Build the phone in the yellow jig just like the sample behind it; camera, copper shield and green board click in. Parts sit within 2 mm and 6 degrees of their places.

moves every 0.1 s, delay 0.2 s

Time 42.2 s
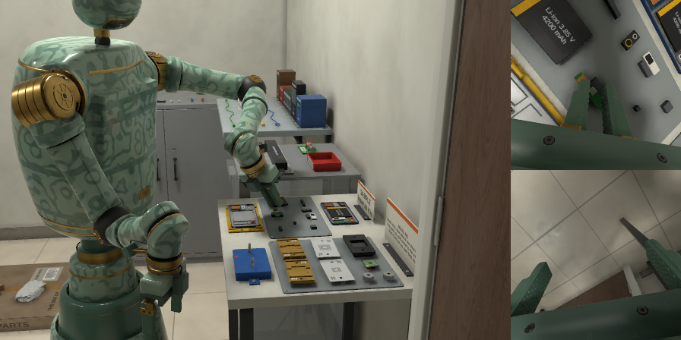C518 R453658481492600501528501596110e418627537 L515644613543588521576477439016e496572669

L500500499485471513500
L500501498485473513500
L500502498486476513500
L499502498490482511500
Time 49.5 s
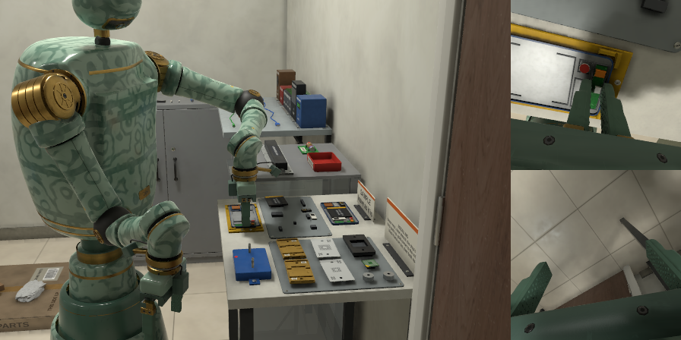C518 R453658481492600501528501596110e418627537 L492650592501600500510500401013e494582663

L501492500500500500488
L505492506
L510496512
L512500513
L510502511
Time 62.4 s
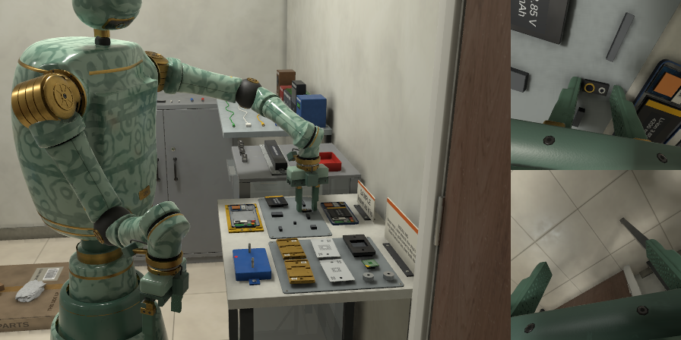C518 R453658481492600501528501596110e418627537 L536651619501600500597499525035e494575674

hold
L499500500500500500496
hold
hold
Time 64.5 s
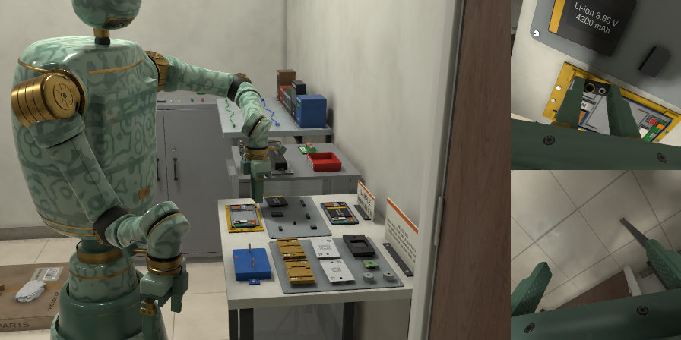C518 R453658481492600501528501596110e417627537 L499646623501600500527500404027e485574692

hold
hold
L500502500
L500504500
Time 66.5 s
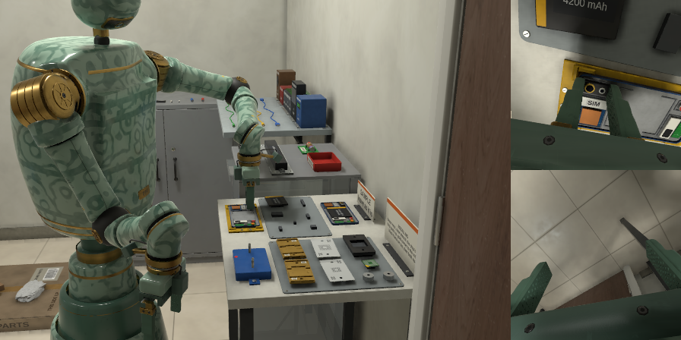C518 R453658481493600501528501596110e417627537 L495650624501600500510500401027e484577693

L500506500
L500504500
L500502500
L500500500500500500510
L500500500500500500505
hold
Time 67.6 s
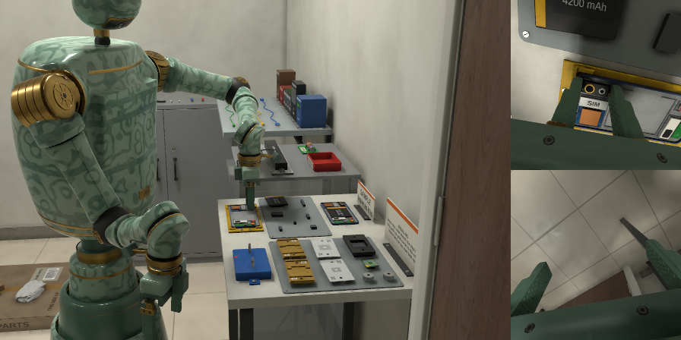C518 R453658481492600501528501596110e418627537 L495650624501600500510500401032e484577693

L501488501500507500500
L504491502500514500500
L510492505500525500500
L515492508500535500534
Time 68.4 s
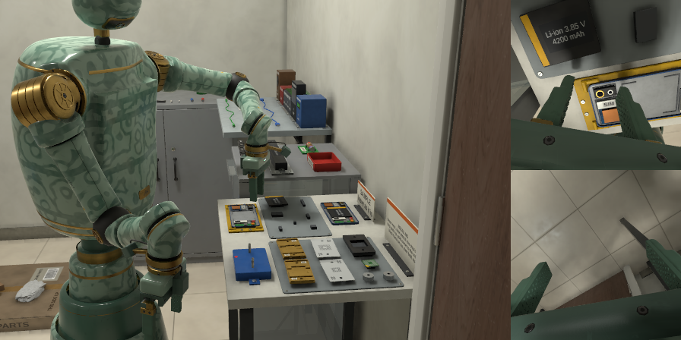C518 R453658481492600501528501596110e417627537 L501644627501600500460501408064e483573695

L521500511500544499500
L518502510500540499500
L513504507500531499500
L508505504500520500500
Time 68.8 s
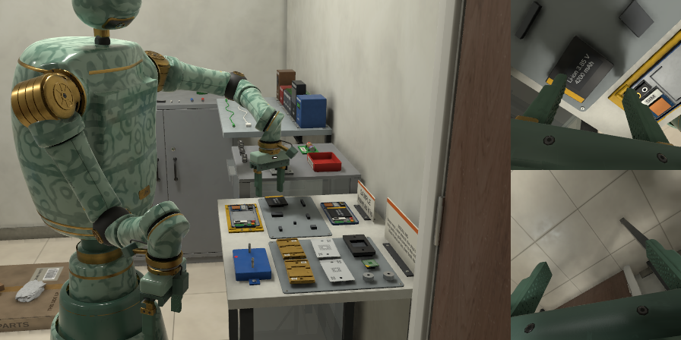C518 R453658481492600501528501596110e417627537 L511643632501600500413500451066e482573697

L503503502500510500500
hold
hold
hold
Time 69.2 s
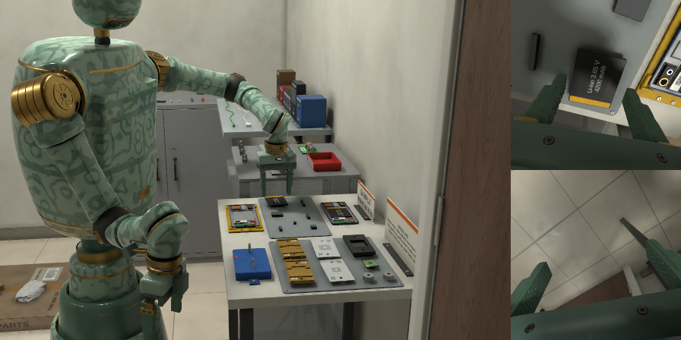C518 R453658481492600501528501596110e417627537 L515645634501600500402500482066e481574697

L500505500e502499498
L500509500500501500500
L500510500
L500508500
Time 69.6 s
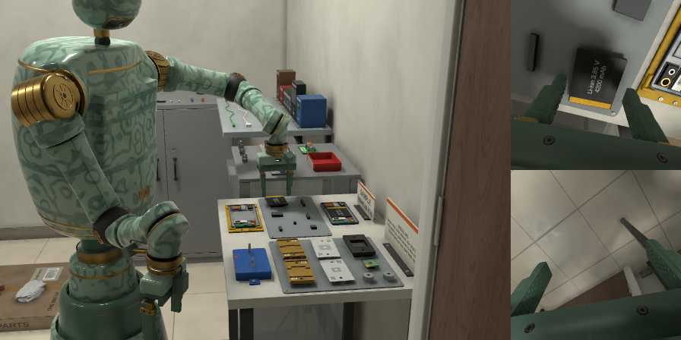C518 R453658481492600501528501596110e418627537 L515646634501600500402501483066e481574697

L499506500
L499503500
L500501500
L500500500
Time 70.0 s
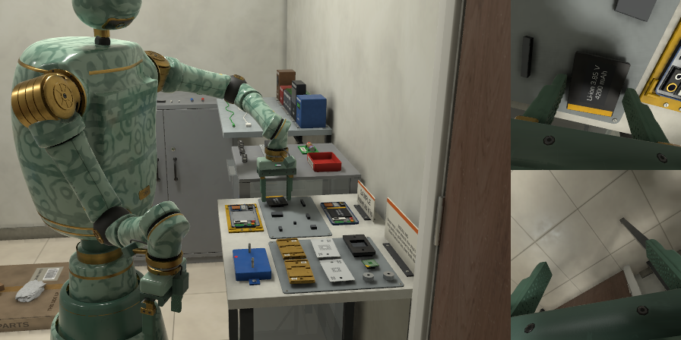C518 R453658481492600501528501596110e418627537 L515649634501600500401501483066e482576696

hold
hold
L500500500500500500488
hold
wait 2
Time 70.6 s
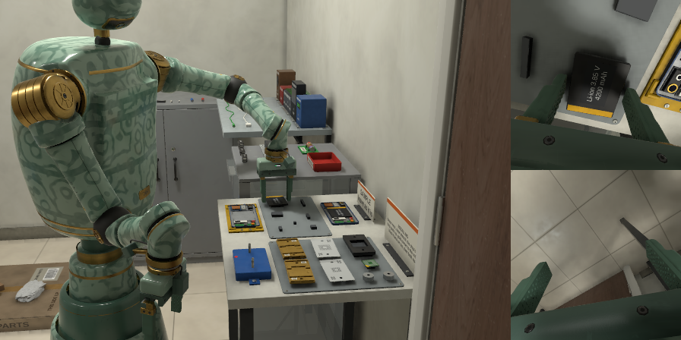C518 R453658481492600501528501596110e418627537 L515650634501600500401501483066e482576696

L499500500500500499496
hold
hold
hold
L500496500
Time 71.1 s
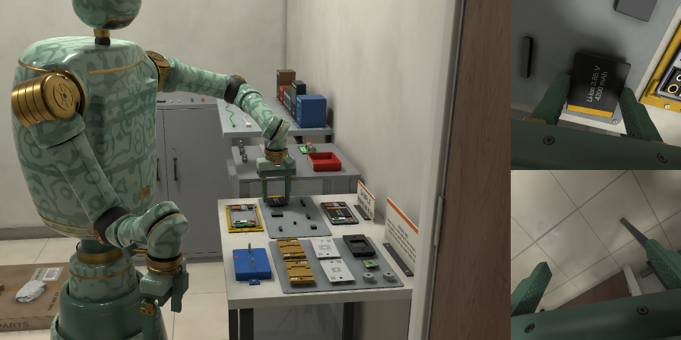C518 R453658481492600501528501596110e418627537 L515650634502600500401501483058e481576696

L499492500
L496489496
L492488491
L482490481500501501500
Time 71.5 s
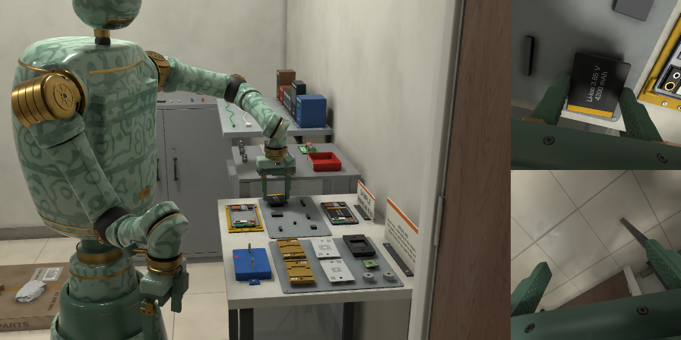C518 R453658481492600501528501596110e418627537 L514648634501600500401501483058e481575696

L473492472500502501500
L468495465500503500500
L466498463500503500500
L466503465500503500500
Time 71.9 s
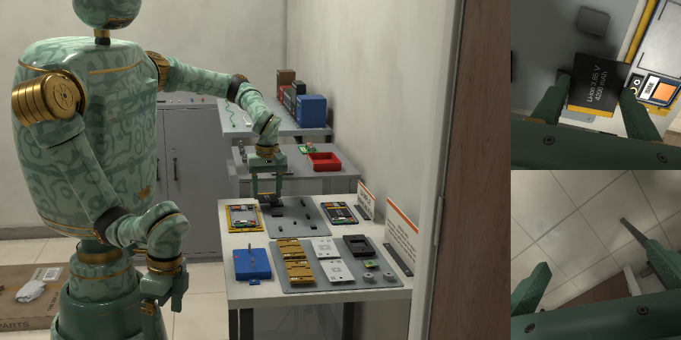C518 R453658481492600501528501596110e418627537 L506644625501600500401501485058e484575694

L470507468
L478510477500502500500
L486509486
L494506494
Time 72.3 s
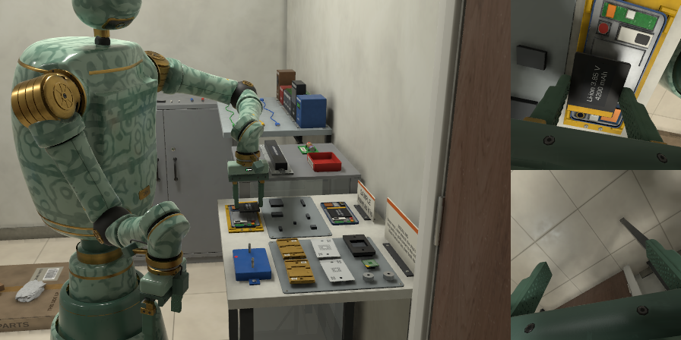C518 R453658481492600501528501596110e418627537 L493646610501600500401501489058e489579683

L498502499
hold
hold
L500501500
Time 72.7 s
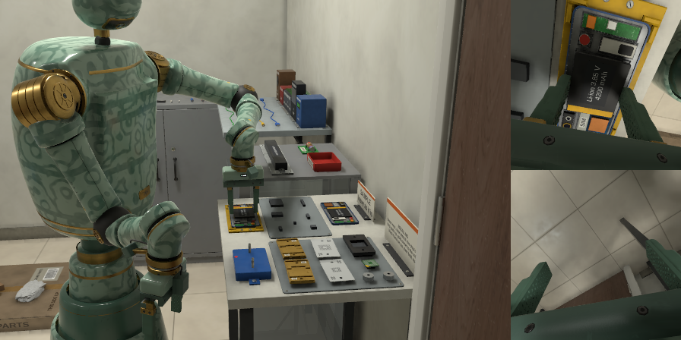C518 R453658481492600501528501596110e418627537 L491648608501600500401501490058e490581679

L500503500
L499504500
L499503501
L500502501
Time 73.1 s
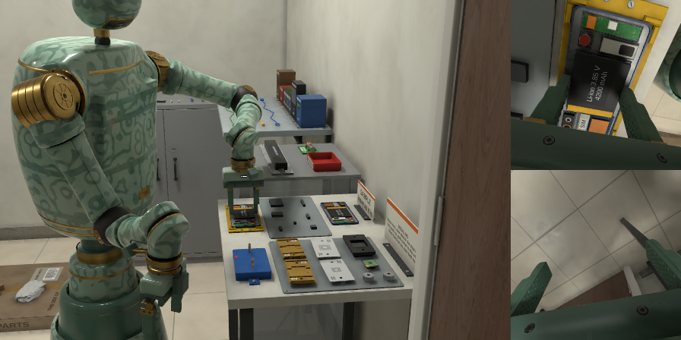C518 R453658481492600501528501596110e418627537 L491649608501600500401501490058e489582679

L500502500
hold
L500500500
hold
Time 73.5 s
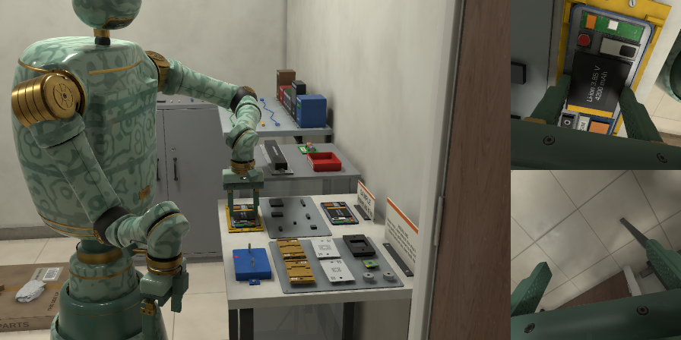C518 R453658481492600501528501596110e418627537 L491650608501600500401501490058e489582679

hold
L500500500500500500510
L500500500500500500505
hold
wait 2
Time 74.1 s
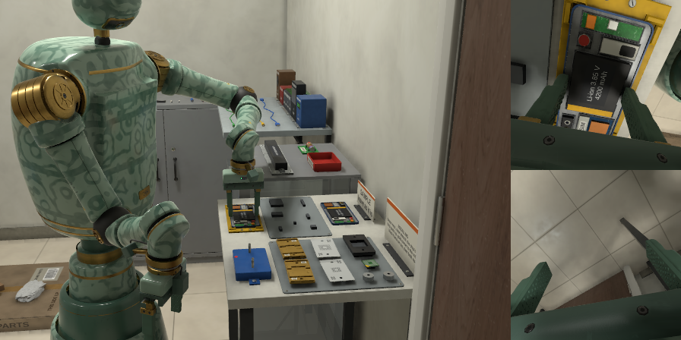C518 R453658481492600501528501596110e418627537 L491650608501600500401501490063e489582679

hold
L500495500
L500489500
L500484499
L500481497
L500473491
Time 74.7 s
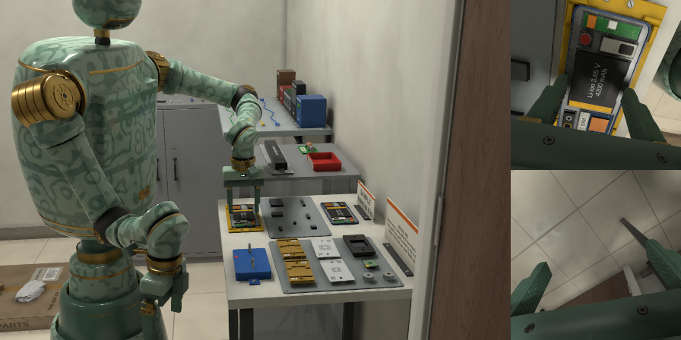C518 R453658481492600501528501596110e418627537 L491647608501600500401501490063e489581679

L501465483500500500528
L501462476
L501465474
L501473479
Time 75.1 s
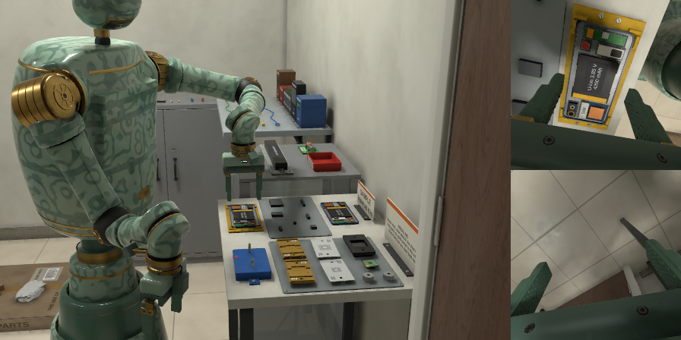C518 R453658481492600501528501596110e418627537 L491635603502600499401501490086e493575676

L501482487
L500491494
hold
L500500500
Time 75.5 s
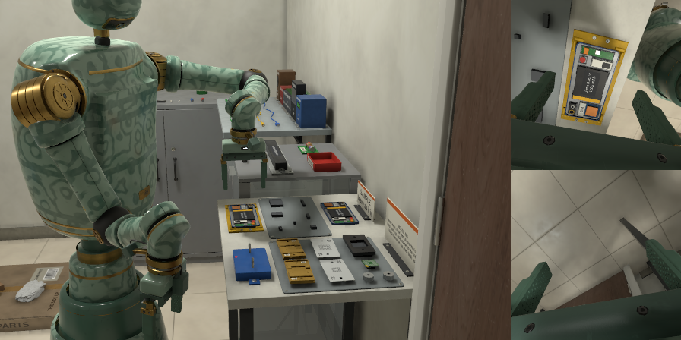C518 R453658481492600501528501596110e418627537 L492625595502600499401501490091e497567668

hold
hold
hold
hold
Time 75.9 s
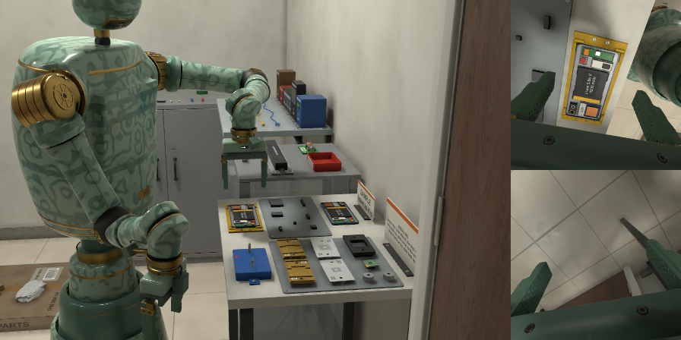C518 R453658481492600501528501596110e418627537 L492625595501600499401501490091e497567667

hold
hold
hold
hold
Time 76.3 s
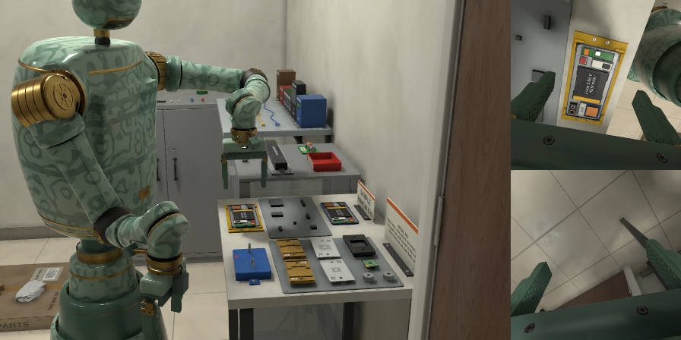C518 R453658481492600501528501596110e418627537 L492625595501600499401501490091e497567667

done
